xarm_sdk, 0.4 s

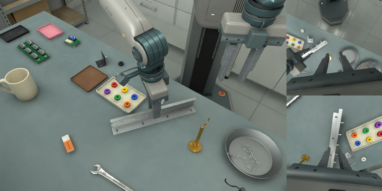R 600 -287 46, -4 8 -100, -91 -41 0, 33. L 596 -87 217, 0 -1 -100, 1 100 -1, 42. Camera 1026 -280 617, -65 -7 -76, -10 99 0
right.set_servo_cartesian([600.3, -286.9, 46.5, 179.8, 5.0, -66.1])
right.set_gripper_position(216)
left.set_servo_cartesian([595.6, -87.3, 217.2, -179.7, 0.1, 179.3])
left.set_gripper_position(280)

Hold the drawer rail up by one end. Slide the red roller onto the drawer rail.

right.set_servo_cartesian([596.3, -298.5, 96.4, 179.9, 5.1, -64.5])
left.set_servo_cartesian([585.5, -102.2, 175.4, -172.2, 6.3, 166.0])
